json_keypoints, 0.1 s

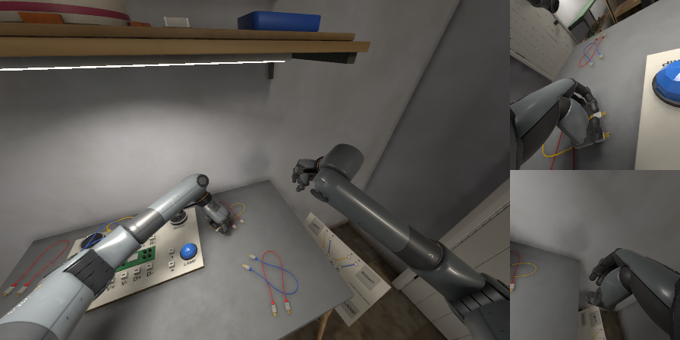R 591 -150 1083, 13 17 -98, 99 0 13, 22, tips 17 27 124, 25 66 125, 6 66 124, -13 40 66. L 561 146 862, 1 -1 -100, 40 92 0, 1, tips 17 -32 107, 25 -55 109, 6 -44 67, -13 -41 60. Base. Head 0 36. Camera 137 0 1473, 81 0 -59, 0 -100 0
{"right": {"points": [575.6, -170.4, 1200.3, 570.4, -150.4, 1080.3, 612.3, -150.3, 1085.9], "thumb": [16.5, 27.3, 123.7], "index": [25.3, 66.4, 124.6], "middle": [5.6, 65.9, 124.1], "ring": [-13.1, 40.3, 66.4]}, "left": {"points": [559.3, 147.1, 981.9, 564.7, 155.5, 861.9, 556.5, 136.4, 862.0], "thumb": [17.3, -32.2, 107.4], "index": [24.7, -55.1, 109.1], "middle": [5.6, -43.7, 67.4], "ring": [-13.3, -40.6, 59.7]}, "base": [0.0, 0.0, 0.000], "head": [0.002, 0.629]}

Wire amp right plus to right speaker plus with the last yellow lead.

{"right": {"points": [576.0, -170.3, 1200.2, 570.1, -150.3, 1080.0, 613.3, -150.2, 1085.9], "thumb": [16.5, 25.8, 123.7], "index": [25.7, 67.1, 124.8], "middle": [5.6, 67.4, 124.1], "ring": [-13.3, 40.3, 66.6]}, "left": {"points": [559.4, 147.1, 981.8, 564.7, 155.2, 861.7, 556.8, 136.8, 861.8], "thumb": [18.2, -36.8, 105.8], "index": [24.6, -50.0, 106.3], "middle": [5.6, -43.7, 66.4], "ring": [-13.2, -40.6, 58.7]}}
